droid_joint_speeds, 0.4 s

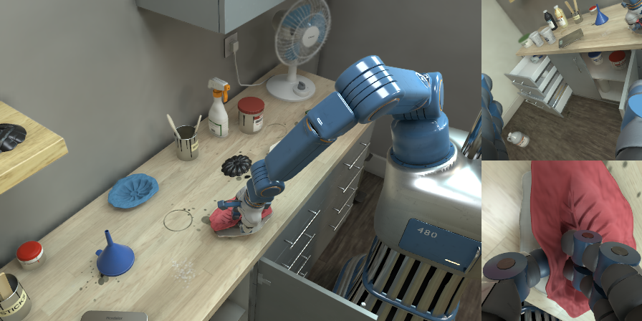R joints -2 56 -54 109 21 14 93, 346 -491 51, -10 -33 -94, -77 -56 29, 0, tips 0 -11 113, 15 8 115, -15 11 116. L joints 3 11 -18 146 91 60 -100, 376 95 331, 51 -83 -23, -82 -39 -42, 115, tips 0 72 116, 15 -71 117, -15 -71 117. Torso joints 203. Camera 1006 -164 912, -67 -34 -66, -46 89 1

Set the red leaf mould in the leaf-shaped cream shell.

[0.17, -0.17, 0.17, 0.05, 0.01, -0.10, -0.12, 1.00, 0.000, -0.006, 0.004, 0.000, 0.003, 0.003, -0.001, 0.002, 0.001, 0.00, 0.00, 0.00, 0.00, 0.00, 0.00, 0.00, 0.00, 0.000, 0.000, 0.000, 0.000, 0.000, 0.000, 0.000, 0.000, 0.000, 0.000]
